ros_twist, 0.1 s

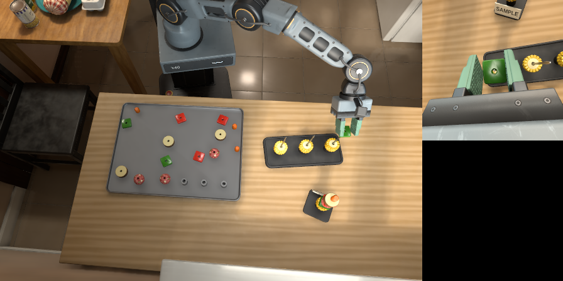R 590 472 1033, 70 -5 -71, -8 -100 0, 34. Camera 882 50 1865, -35 1 -94, 12 99 -4

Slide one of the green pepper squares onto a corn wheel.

twist: {linear: {x: 0.003, y: 0.006, z: -0.007}, angular: {x: 0.00, y: 0.00, z: 0.00}}
gripper: {position: 0.028}
